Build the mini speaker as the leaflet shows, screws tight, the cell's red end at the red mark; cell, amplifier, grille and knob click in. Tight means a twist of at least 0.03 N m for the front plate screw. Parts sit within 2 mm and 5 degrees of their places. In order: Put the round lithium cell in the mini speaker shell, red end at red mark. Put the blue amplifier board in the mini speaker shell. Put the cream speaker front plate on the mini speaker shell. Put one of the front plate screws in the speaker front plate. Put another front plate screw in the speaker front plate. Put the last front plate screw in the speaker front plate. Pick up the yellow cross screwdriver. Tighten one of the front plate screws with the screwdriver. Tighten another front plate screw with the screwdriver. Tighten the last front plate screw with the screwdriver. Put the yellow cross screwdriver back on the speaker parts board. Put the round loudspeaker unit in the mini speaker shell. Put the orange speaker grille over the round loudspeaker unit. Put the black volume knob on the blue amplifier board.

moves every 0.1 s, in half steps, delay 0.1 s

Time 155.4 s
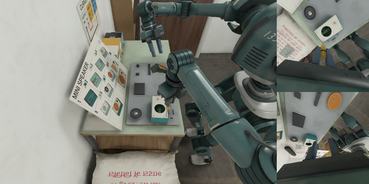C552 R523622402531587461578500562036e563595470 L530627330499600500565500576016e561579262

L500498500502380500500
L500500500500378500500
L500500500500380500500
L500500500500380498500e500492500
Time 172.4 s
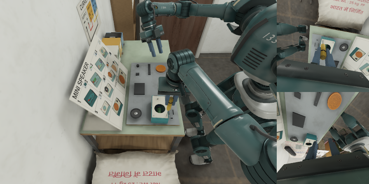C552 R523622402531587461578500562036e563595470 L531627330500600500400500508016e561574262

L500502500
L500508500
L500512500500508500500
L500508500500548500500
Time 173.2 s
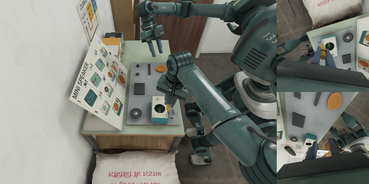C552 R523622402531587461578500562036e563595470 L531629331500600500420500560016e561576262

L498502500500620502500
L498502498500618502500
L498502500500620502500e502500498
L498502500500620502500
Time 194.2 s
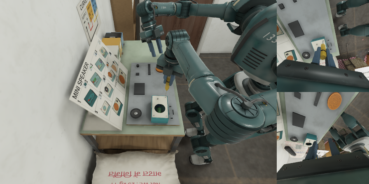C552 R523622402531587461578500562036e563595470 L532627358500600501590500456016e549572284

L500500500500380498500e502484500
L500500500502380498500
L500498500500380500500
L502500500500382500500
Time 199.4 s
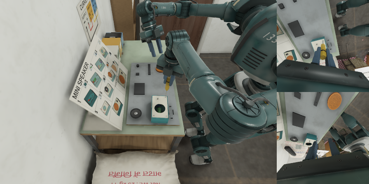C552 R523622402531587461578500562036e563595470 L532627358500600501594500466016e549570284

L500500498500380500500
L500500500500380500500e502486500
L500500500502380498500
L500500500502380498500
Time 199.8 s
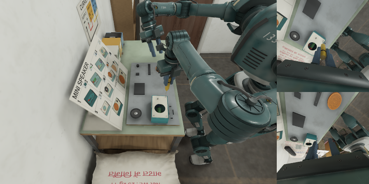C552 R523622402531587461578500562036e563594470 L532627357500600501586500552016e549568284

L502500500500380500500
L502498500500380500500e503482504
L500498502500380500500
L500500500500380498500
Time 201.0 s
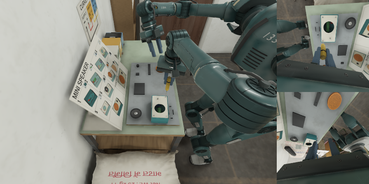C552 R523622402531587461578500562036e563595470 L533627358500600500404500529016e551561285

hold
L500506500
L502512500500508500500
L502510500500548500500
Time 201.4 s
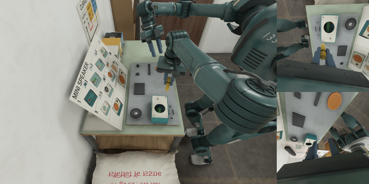C552 R523622402531587461578500562036e563595470 L532628358500600500404500529016e551561285

L500502500500594500500
L500502498500616500500
L500502498500618500500
L500502498500620502500
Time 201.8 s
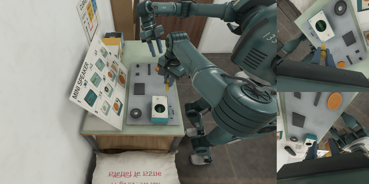C552 R523622402531587461578500562036e563595470 L533629357500600500443500582016e550564285

L500502500500620502500e499508496
L500502500500620500500
L498502500498620500500
L500502500498620502500
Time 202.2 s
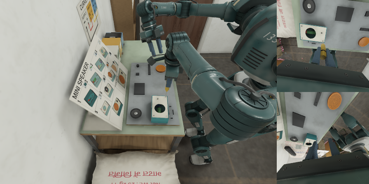C552 R523622402531587461578500562036e563594470 L533629357500600500528500596016e550566284

L500502500500618502500
L498502498500620500500
L498502500500622500500e498506502
L500502500500620502500
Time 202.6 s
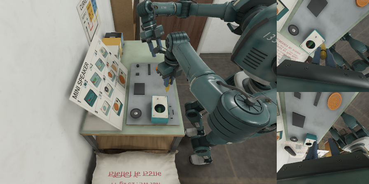C552 R523622402531587461578500562036e563595470 L532629357500600500592499540016e549569284

L500502500500620502500
L498502500500620500500
L498502500498620500500
L500502500500620502500
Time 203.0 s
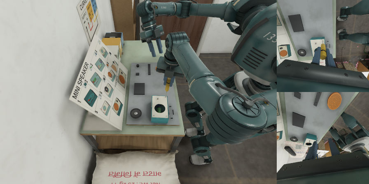C552 R523622402531587461578500562036e563594470 L532629357500600500589500454016e549571284

L500502500500620502500e500502500
L500502500500622500500
L500502502498620500500
L500502502498618502500
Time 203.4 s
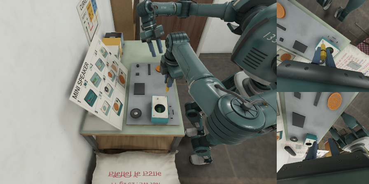C552 R523622402531587461578500562036e563594470 L532629358500600500510500400016e549573284

L500500500500612500500
L500496500500570500500
L500490500500518500500
L500490500500456500500
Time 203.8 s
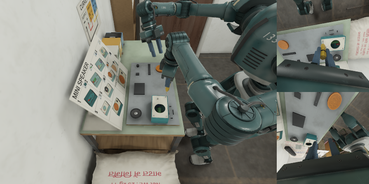C552 R523622402531587461578500562036e563594470 L532628358500600500460500408016e549573284

L500494500500408500500e502488498
L500500500500386500500
L500500500502380500500
L500500500502380500500
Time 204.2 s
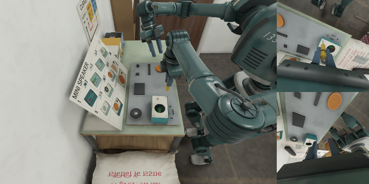C552 R523622402531587461578500562036e563594470 L532627358500600500534500406016e549572284

L500500500502380500500e502486500
L500500500500382498500
L500498500500380498500
L500500500502378500500
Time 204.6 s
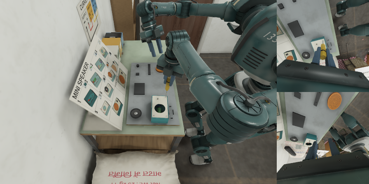C552 R523622402531587461578500562036e563594470 L532627357500600500590500457016e549570284

L500500498502380500500
L500500498500380500500e502486502
L500500500500382498500
L500500500500380500500
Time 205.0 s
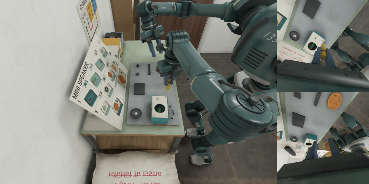C552 R523622402531587461578500562036e563594470 L532628357500600500591500542016e549568284

L500498500500378500500
L502498500500380500500
L502500500502382498500e503484504
L500500500502380500500
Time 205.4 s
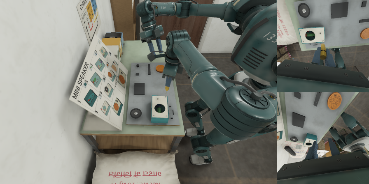C552 R523622402531587461578500562036e563594470 L533627357500600500525500597016e550566284

L500500502500380500500
L500500502500380498500
L500500500502380498500
L500500500502380500500
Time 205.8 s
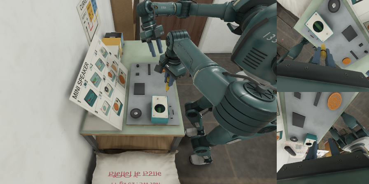C552 R523622402531587461578500562036e563594470 L533627358500600500441500580016e550563285

L500498500500388500500e503482506
L500498502500428498500
L500500500
L500500500500496500500
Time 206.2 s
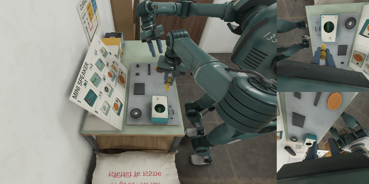C552 R523622402531587461578500562036e563594470 L533627358500600500404500528016e551560285

L500500500
L500500500
hold
L500506500
L500512500500508500500
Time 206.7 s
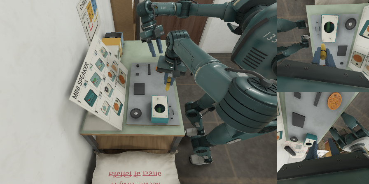C552 R523622402531587461578500562036e563594470 L533628358500600500404500528016e551560285

L500510500500548500500
L500504498500592502500
L500502498500614502500
L500502500498620500500e498510498
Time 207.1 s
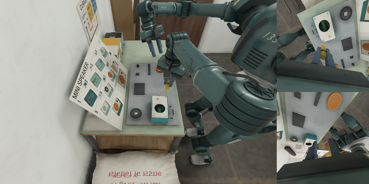C552 R523622402531587461578500562036e563594470 L533629357500600501426499568016e550562285

L498502500498620500500
L500502498498620502500
L500502498500620502500
L498502498500620500500
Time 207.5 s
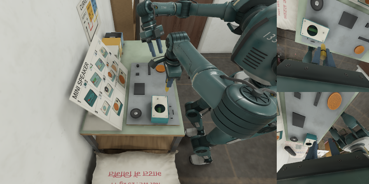C552 R523622402531587461578500562036e563594470 L533629357500600500505500600016e550565284

L498502500498620500500e498504502
L498502500498620502500
L498502500498620502500
L498502500500620502500
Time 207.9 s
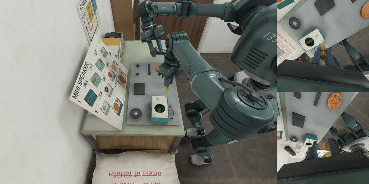C552 R523622402531587461578500562036e563594470 L533629357500600500581500559016e550567284

L498502500500620502500
L498502500500620502500
L498502500498620502500
L498502500498620502500e500504498
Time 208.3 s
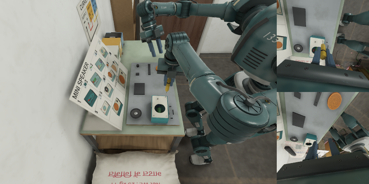C552 R523622402531587461578500562036e563594470 L532629357500600500593500464016e549570284

L498502500500620502500
L498502500500622500500
L500502500498620502500
L500502502498620502500
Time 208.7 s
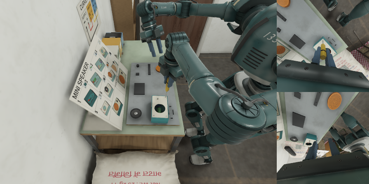C552 R523622402531587461578500562036e563594470 L532629357500600500542500409016e549571284

L500502500498620502500
L500500500500612500500e500500500
L500496500500570500500
L500490500500518500500
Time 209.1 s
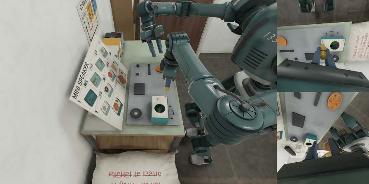C552 R523622402531587461578500562036e563594470 L532629357500600500460500409016e549572284

L500490500500456500500
L500496500500408500500
L500500500500384500500
L498500500500380500500
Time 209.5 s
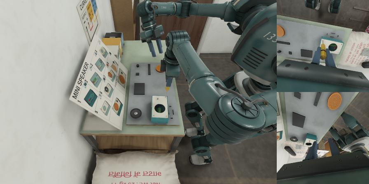C552 R523622402531587461578500562036e563594470 L532628357500600500502500400016e549572284

L500500500502380500500e502488500
L500500500502382500500
L500498500502382500500
L500498500502378498500
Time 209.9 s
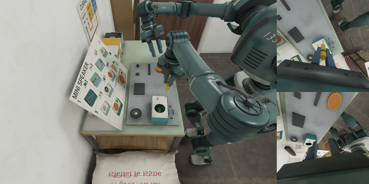C552 R523622402531587461578500562036e563594470 L532627357500600500585501447016e549569284

L500500500502380498500
L500500498500380500500e502484502
L500500498500380500500
L502500500500380500500
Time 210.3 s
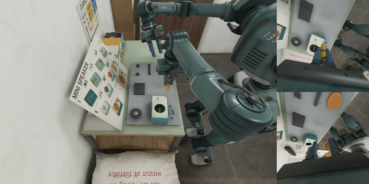C552 R523622402531587461578500562036e563594470 L532627357500600500595500532016e550567284

L502500500500380500500
L500500500500380500500
L500500502502382500500e503484504
L500500502502380500500
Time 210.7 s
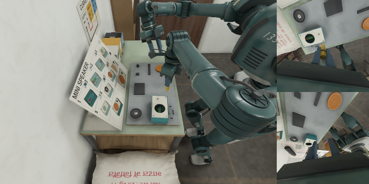C552 R523622402531587461578500562036e563594470 L532628357500600500545500589016e550566284

L500500500502380498500
L500498500502380498500
L500500500500380500500
L502500500500380500500e505478503
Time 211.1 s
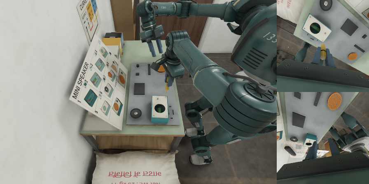C552 R523622402531587461578500562036e563594470 L532627357500600501460499592016e550563284

L500498500500380500500
L500498500502388498500
L500500500502428498500
hold
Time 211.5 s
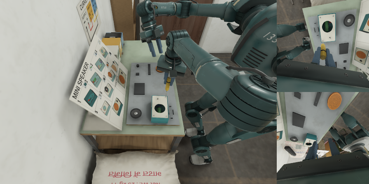C552 R523622402531587461578500562036e563594470 L533627357500600500405500530016e551559285

L500500502500496500500
hold
hold
L500506500
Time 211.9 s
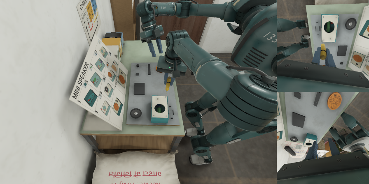C552 R523622402531587461578500562036e563594470 L533628358500600500404500528016e551559285

L500512500500508500500
L500510500498548500500
L500504500498594500500
L500502498500616502500
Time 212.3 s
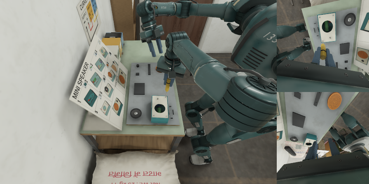C552 R523622402531587461578500562036e563594470 L533629358500600500420500559016e550561286

L500502498500618500500
L500502498500620500500e499508496
L498502498500620500500
L500502498500620502500
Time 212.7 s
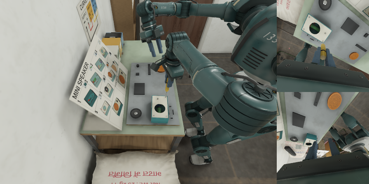C552 R523622402531587461578500562036e563594470 L533629357500600500483500599016e550563285

L500502500498620502500
L498502500498620502500
L498502500498620500500
L498502498500618500500
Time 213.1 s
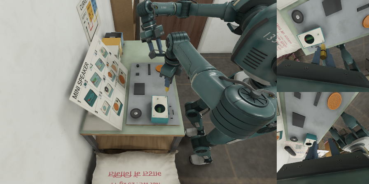C552 R523622402531587461578500562036e563594470 L533629358500600500566500575016e550566284

L498502498500618500500e500506498
L498502500500620502500
L498502500500620502500
L498502500500620502500
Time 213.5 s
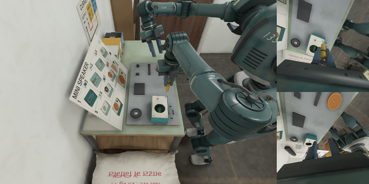C552 R523622402531587461578500562036e563595470 L532629357500600500600500497016e549568284

L498502500500620500500
L500502500498620502500
L500502500498622502500e500504498
L500502500500620500500
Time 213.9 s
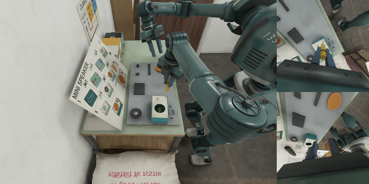C552 R523622402531587461578500562036e563594470 L533629358500600500561500421016e549571284

L498502500500620500500
L500502500498620500500
L500500500498612500500
L500496500500572500500
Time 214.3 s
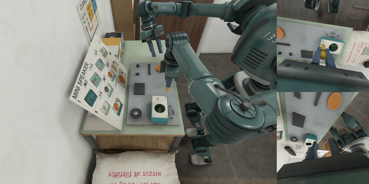C552 R523622402531587461578500562036e563594470 L532629358500600500477500403016e549572284

L500490500500518500500
L500490500500456500500e502484500
L500494502500406500500
L500500500500384500500
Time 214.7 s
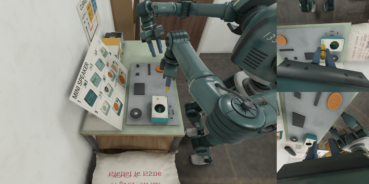C552 R523622402531587461578500562036e563595470 L532628358500600500491500400016e549571284

L500500500500380500500
L500500500502380500500
L500500500502380500500e502488500
L500500498500382500500
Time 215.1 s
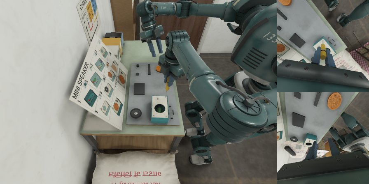C552 R523622402531587461578500562036e563594470 L532628358500600500563500422016e549570284

L500498500500380500500
L500500500502378500500
L500500500502380500500e502486502
L500500498500380500500
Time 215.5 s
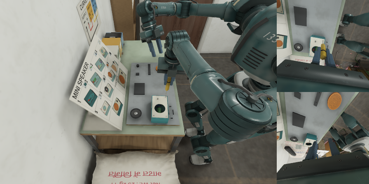C552 R523622402531587461578500562036e563594470 L532628357500600500600500499016e549568284

L500498500500380500500
L500500500502380500500
L500500500502380500500
L502500500500380500500e503482504
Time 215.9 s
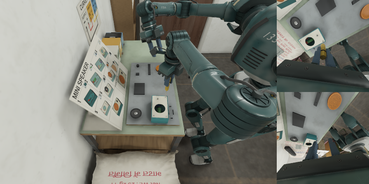C552 R523622402531587461578500562036e563594470 L532628357500600500564500577016e550565284

L502500500500380498500
L500498502502380500500
L500500500502380500500
L500500500500380500500e503484506
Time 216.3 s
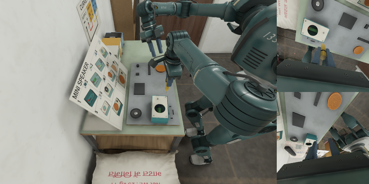C552 R523622402531587461578500562036e563594470 L532628357500600500481500598016e550562285

L500500500500380498500
L500500502502380498500
L500498500502388500500e505480505
L500500500500430500500
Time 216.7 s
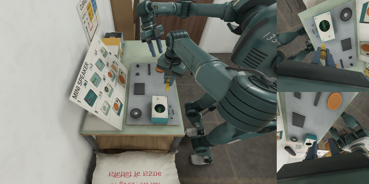C552 R523622402531587461578500562036e563594470 L532628357500600500412500548016e551559285

L500500500500472500500
L500500500
hold
L500500500
L500506500
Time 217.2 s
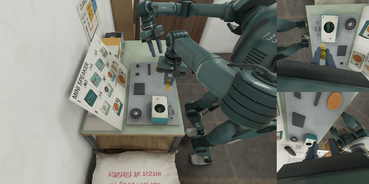C552 R523622402531587461578500562036e563595470 L533628357500600500404500528016e552557286

L500512500500508500500
L500510500500548500500
L500504500498594500500
L500502500498616500500
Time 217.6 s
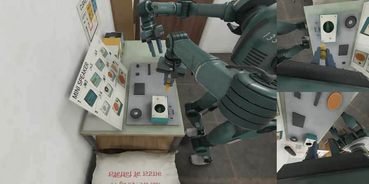C552 R523622402531587461578500562036e563594470 L533629357500600500413500550016e551559286

L500502500500618500500
L500502498500620500500
L500502498500620500500e499510494
L500502498500620500500
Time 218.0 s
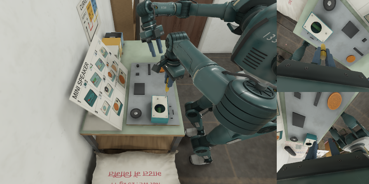C552 R523622402531587461578500562036e563594470 L533629357500600500483500599016e550563285

L500502500500620502500
L498502500500620502500
L498502500498620500500
L498502500498622500500
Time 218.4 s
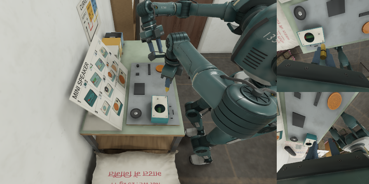C552 R523622402531587461578500562036e563594470 L533629357500600500566500575016e550566284

L498502500500620502500e500506498
L498502498500618500500
L498502500500620500500
L498502500500620502500
